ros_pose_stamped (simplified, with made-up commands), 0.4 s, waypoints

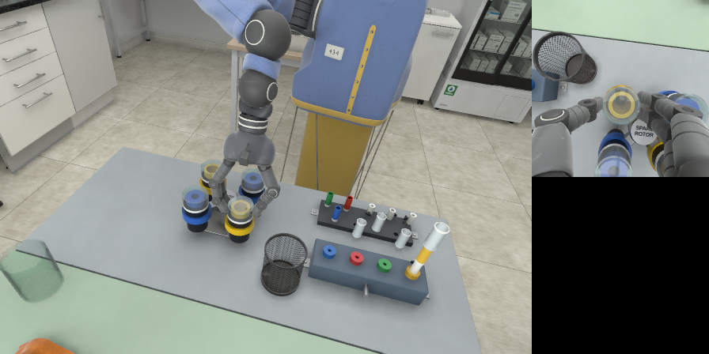R 840 -70 1019, 28 5 -96, 21 -98 1, 51, tips 0 -37 176, 15 36 178, -15 36 178. Base. Camera 1322 143 1549, -73 -25 -64, -39 92 9
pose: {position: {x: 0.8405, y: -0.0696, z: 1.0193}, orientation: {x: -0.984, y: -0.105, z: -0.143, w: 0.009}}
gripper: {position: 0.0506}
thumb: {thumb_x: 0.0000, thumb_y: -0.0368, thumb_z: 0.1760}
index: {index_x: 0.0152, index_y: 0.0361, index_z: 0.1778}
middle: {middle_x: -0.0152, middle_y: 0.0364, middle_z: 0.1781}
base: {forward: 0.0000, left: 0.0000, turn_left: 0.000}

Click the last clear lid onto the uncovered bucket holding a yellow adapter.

pose: {position: {x: 0.8405, y: -0.0688, z: 1.0241}, orientation: {x: -0.984, y: -0.105, z: -0.144, w: 0.009}}
gripper: {position: 0.0657}
thumb: {thumb_x: 0.0000, thumb_y: -0.0474, thumb_z: 0.1761}
index: {index_x: 0.0152, index_y: 0.0459, index_z: 0.1778}
middle: {middle_x: -0.0152, middle_y: 0.0462, middle_z: 0.1782}
